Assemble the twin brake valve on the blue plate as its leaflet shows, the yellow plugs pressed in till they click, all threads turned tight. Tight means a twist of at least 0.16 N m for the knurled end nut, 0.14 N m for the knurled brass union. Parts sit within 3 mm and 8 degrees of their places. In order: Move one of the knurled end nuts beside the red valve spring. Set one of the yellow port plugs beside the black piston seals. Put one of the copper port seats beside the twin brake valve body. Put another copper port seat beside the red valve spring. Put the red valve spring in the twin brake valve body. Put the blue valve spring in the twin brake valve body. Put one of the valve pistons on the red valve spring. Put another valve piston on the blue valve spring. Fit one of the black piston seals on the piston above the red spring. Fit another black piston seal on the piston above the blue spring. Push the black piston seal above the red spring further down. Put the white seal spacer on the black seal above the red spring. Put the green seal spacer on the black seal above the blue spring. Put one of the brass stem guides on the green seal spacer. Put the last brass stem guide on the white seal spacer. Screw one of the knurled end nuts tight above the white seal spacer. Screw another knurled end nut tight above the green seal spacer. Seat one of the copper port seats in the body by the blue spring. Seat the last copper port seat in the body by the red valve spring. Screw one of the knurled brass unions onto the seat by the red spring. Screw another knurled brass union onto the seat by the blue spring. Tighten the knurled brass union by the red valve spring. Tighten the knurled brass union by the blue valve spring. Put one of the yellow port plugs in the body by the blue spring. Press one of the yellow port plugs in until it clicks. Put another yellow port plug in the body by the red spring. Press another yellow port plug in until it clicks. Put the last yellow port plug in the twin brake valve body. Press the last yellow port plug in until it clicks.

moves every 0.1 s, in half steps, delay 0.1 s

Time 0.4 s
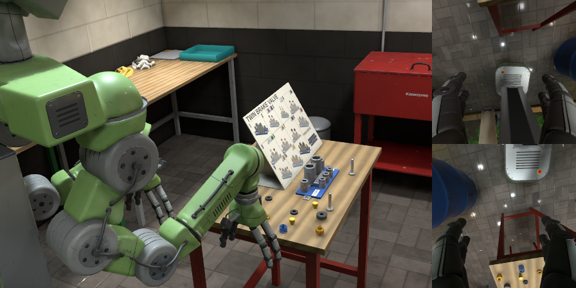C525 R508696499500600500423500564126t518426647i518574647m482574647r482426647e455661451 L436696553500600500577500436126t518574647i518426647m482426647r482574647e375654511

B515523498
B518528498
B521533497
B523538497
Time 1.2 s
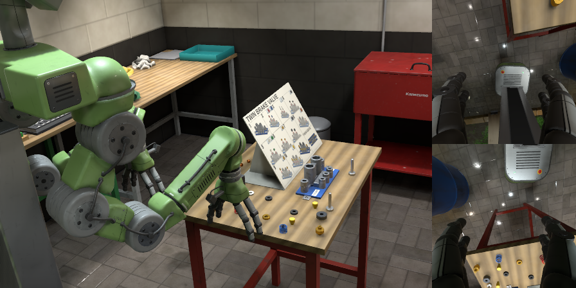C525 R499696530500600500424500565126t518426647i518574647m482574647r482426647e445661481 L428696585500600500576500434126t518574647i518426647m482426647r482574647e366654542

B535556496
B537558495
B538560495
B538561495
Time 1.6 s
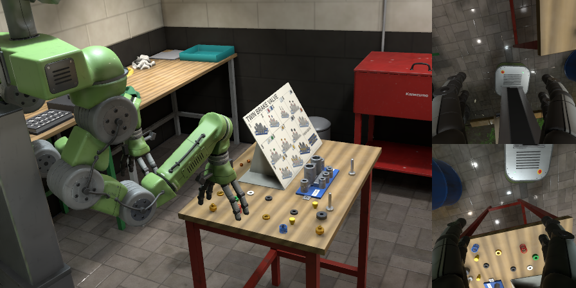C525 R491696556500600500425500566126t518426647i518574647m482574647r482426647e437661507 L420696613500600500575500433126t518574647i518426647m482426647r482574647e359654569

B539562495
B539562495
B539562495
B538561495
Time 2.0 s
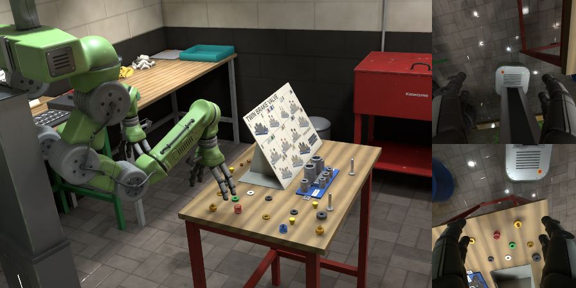C525 R482696585500600500426500567126t518426647i518574647m482574647r482426647e428661537 L413696643500600500574500432126t518574647i518426647m482426647r482574647e351654600

B537560495
B536558495
B535555495
B533552496
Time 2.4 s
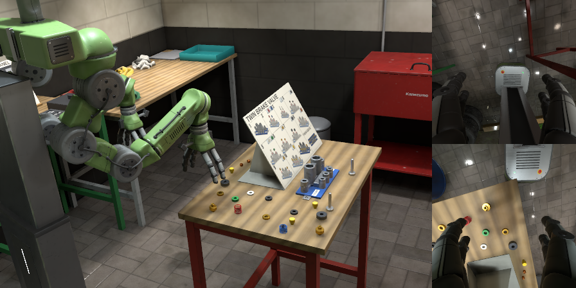C525 R475696613500600500427500568126t518426647i518574647m482574647r482426647e419661565 L406696672500600500573500431126t518574647i518426647m482426647r482574647e343654630

B531549496
B529545496
B526541497
B523537497
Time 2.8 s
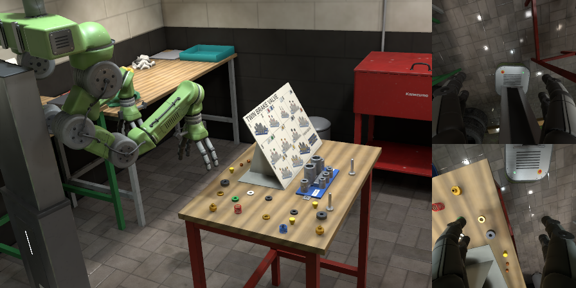C525 R469696636500600500428500569126t518426647i518574647m482574647r482426647e413661589 L401696695500600500572500430126t518574647i518426647m482426647r482574647e338654655

B520532497
B517527498
B513522499
B510516499
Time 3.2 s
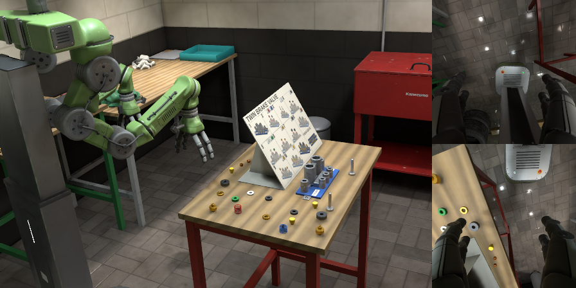C525 R465696650500600500428500570126t518426647i518574647m482574647r482426647e409661605 L398696710500600500571500430126t518574647i518426647m482426647r482574647e334654671

B506510499
B503505499
hold
hold
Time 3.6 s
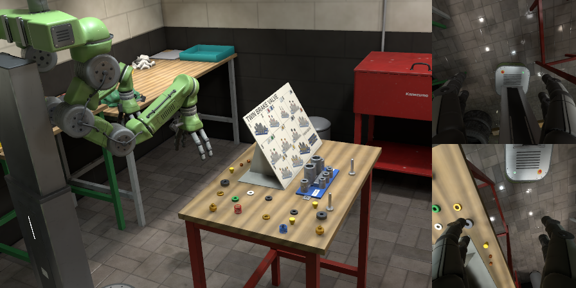C525 R464696654500600500428500570126t518426647i518574647m482574647r482426647e407661611 L397696714500600500571500430126t518574647i518426647m482426647r482574647e333654677

hold
hold
hold
hold
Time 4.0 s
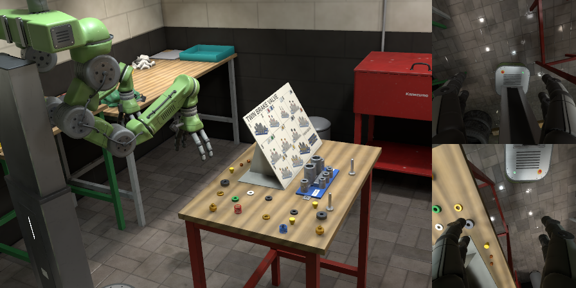C525 R465696653500600500428500570126t518426647i518574647m482574647r482426647e407661611 L397696714500600500571500430126t518574647i518426647m482426647r482574647e333654677

hold
hold
R506504494t500502500i500499500m500499500r500501500
R514508490t500507500i500493500m500493500r500507500
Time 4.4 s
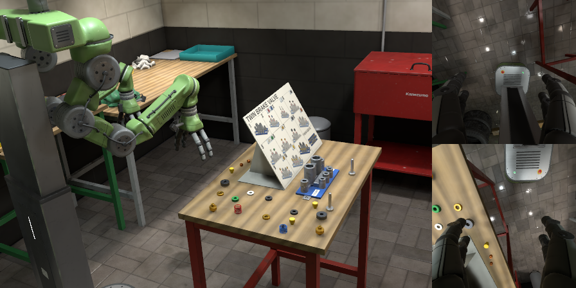C525 R465696654500600500428500570126t518426647i518574647m482574647r482426647e407661611 L397696714500600500571500430126t518574647i518426647m482426647r482574647e333654677

R517510489t500512500i500488500m500488500r500512500
R517512489t500511500i500489500m500489500r500511500e506502502
R517510489t500508499i500490499m500490499r500510499e504500499
R514510490t500505500i500489500m500489500r500511500e504500501
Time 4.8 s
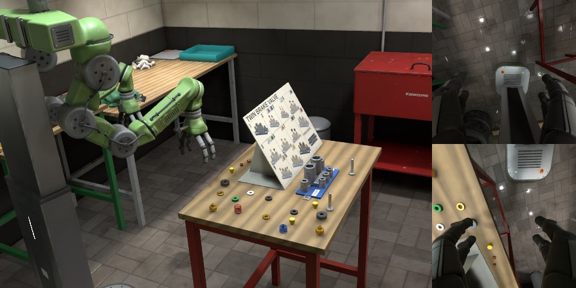C525 R469699651500600500428500570106t518439647i518561647m482561647r482439647e409662611 L397696714500600500571500430126t518574647i518426647m482426647r482574647e333654677

R515510488501498498500t500505500i500489500m500489500r500511500e506502502
R517510489t500506500i500488500m500488500r500512500e506502502
R517512489t500507500i500489500m500489500r500511500e508500503
R514512490500500500500t500508500i500489500m500489500r500511500e506500502
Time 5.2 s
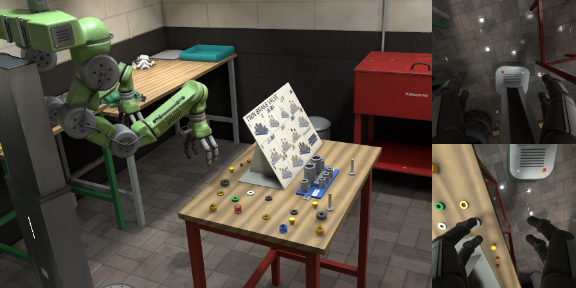C525 R473701649500600500428500569084t518447647i518547647m482547647r482453647e410662611 L397696714500600500571500430126t518574647i518426647m482426647r482574647e333654677

R514510490t500509500i500488500m500488500r500512500e506500502
R517510489t500509500i500488500m500488500r500512500e506498502
R517510489t500509500i500488500m500488500r500512500
R514510490t500510500i500488500m500488500r500512500
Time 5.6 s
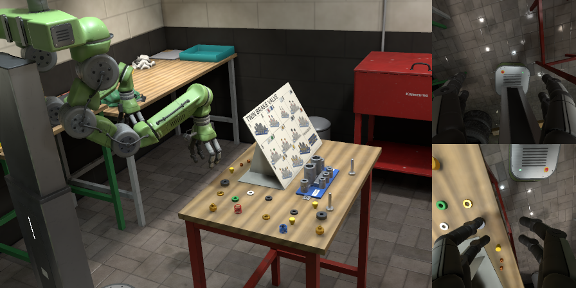C525 R476704647500600500428500569059t518458647i518533647m482533647r482467647e411662612 L397696714500600500571500430126t518574647i518426647m482426647r482574647e333653677

R515510488t500512500i500494500m500494500r500506500
R517510489t500512500i500496500m500496500r500504500
R517510489t500502499i500497499m500497499r500503499
R514510490500498500500t500508497i500484495m500484495r500516495
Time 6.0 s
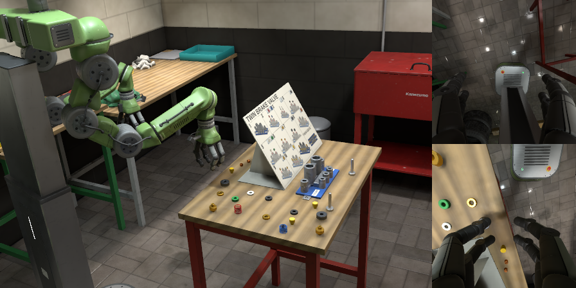C525 R480706645500600500428500569037t518472647i518524647m482524647r482476647e413663612 L397696714500600500571500430126t518574647i518426647m482426647r482574647e333653677

R514510490t500503500i500499500m500499500r500501500
R517510489t500503501
R517510489i500505502m500505502r500495502
R514510490t500502501i500503501m500503501r500497501
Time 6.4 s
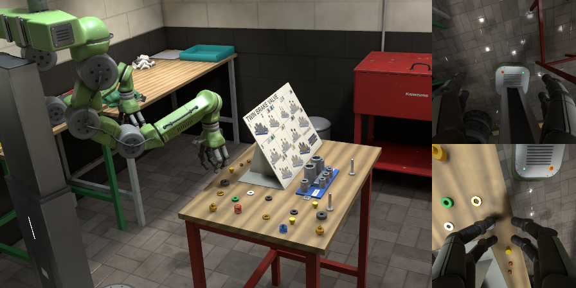C525 R484709643499600500427499568030t518475646i518521646m482521646r482479646e415664613 L397696714500600500571500430126t518574647i518426647m482426647r482574647e333653677

R514510490t500502500
R514512490
R517510489i500501500m500501500r500499500
R514512490
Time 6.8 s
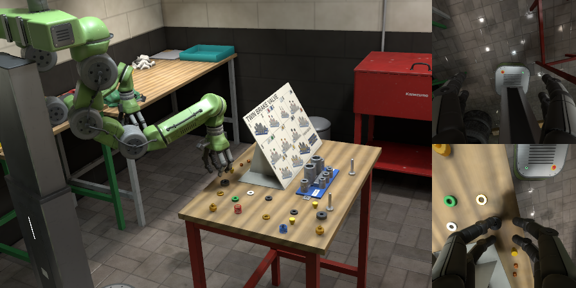C525 R488712641500600500427499568030t518477647i518523647m482523647r482477647e417665613 L397696714500600500571500430126t518574647i518426647m482426647r482574647e333653677

R514512490501498498500
R514512490
R512512491
R508510494
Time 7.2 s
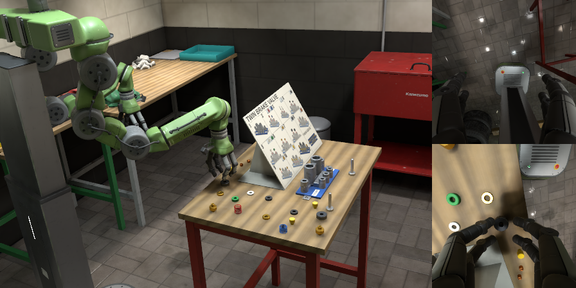C525 R491714639500600501426500568030t518477646i518523647m482523647r482477647e419665613 L397696714500600500571500430126t518574647i518426647m482426647r482574647e333653677

R503506497
hold
hold
hold
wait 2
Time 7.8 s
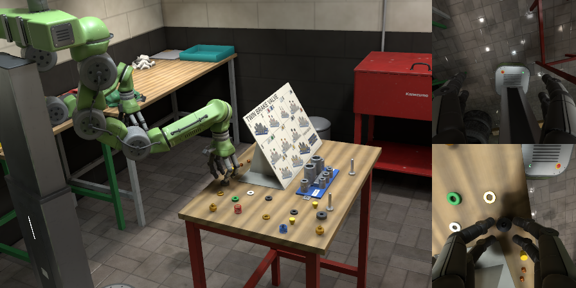C525 R492716639500600501426500568030t518477646i518523647m482523647r482477647e420666613 L397696714500600500571500430126t518574647i518426647m482426647r482574647e333653677

hold
R496498499
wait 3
R497514497
R497530497t500503500i500497500m500497500r500503500
R497530497t500505500i500495500m500495500r500505500
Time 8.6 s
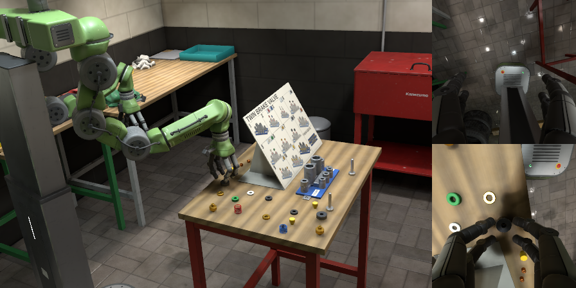C525 R492717638500600501426500568030t518477646i518523647m482523647r482477647e420666613 L397696714500600500571500430126t518574647i518426647m482426647r482574647e333653677

R498520499500500500500i500495500m500495500r500505500
R498510499t500505500i500495500m500495500r500505500
Rt500501500i500497499m500497499r500503499
Rt500505498i500492497m500492497r500508497
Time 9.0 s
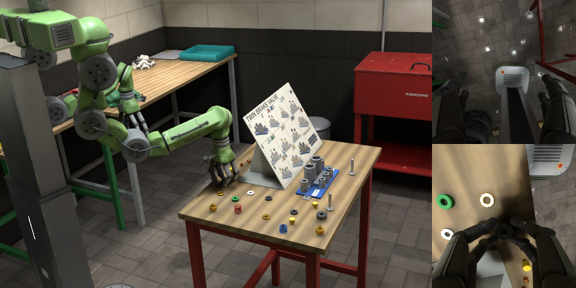C525 R492722638500600500426500568020t518482646i518518647m482518647r482482647e419668613 L398696714500600500571500430126t518574647i518426647m482426647r482574647e333653677

Rt500508496i500487494m500486494r500514494
Rt500511495i500484493m500483493r500517493
R501496498t500505499i500492498m500491497r500510497
R510486484t500504499i500493498
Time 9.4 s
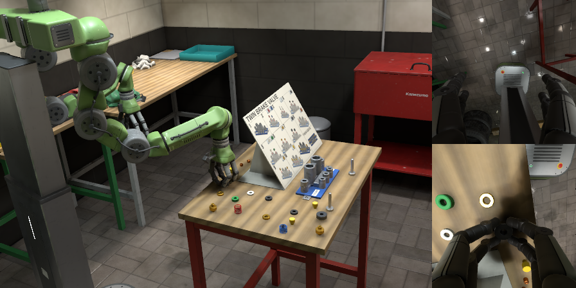C525 R492722638500600500426500568009t519487645i518512644m482513645r482486645e419668613 L397696714500600500571500430126t518574647i518426647m482426647r482574647e333653677

R520476467
R535476444
R548482426498500499500t500505498i500492497m500491497r500510496
R555484418t500506498i500490496m500489496r500512495
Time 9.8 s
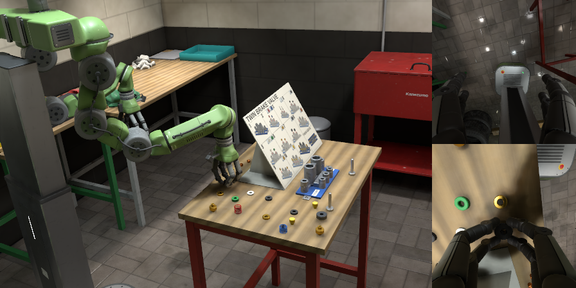C525 R496719632500600501426500568009t519487645i518512645m482513645r482486646e422667612 L397696714500600500571500430126t518574647i518426647m482426647r482574647e333653677

R555486416t499508497i500489495m500487495r500514494
R555488416i500488494m500487494
R555492418i500488495r500514494
R550498426
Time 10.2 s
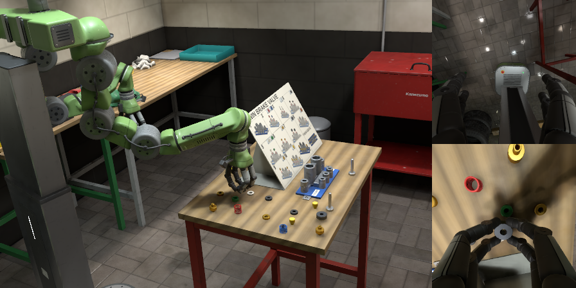C525 R508716613500600500426500568008t519487645i518511644m482512645r482486645e432663609 L398696714500600500571500430126t518574647i518426647m482426647r482574647e333653677

R538506441
R522512463
R508514484
R501514496
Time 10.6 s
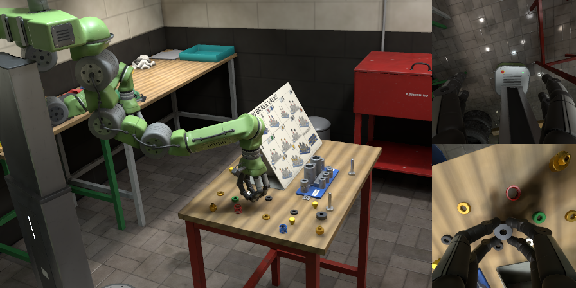C525 R517718600500600500426500568008t519487645i518511644m482512645r482486645e440661605 L398696714500600500571500430126t518574647i518426647m482426647r482574647e333653677

R498512499
R496508501
R496506501
R497504501
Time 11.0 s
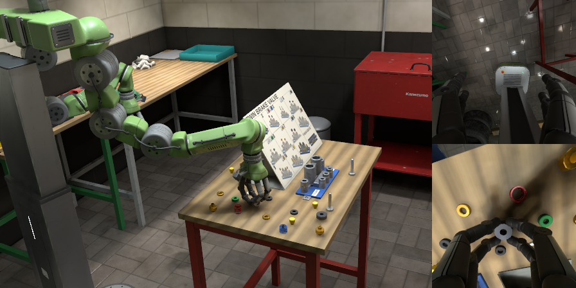C525 R518721600500600500426500568008t519487645i518511644m482512645r482486645e441662604 L398696714500600500571500430126t518574647i518426647m482426647r482574647e333653677

R497502501i500489495
Rt500503498i500494497m500493497r500509496
Rt500495500i500504500m500503500r500499499
Rt500490501i500511502m500510501r500491501
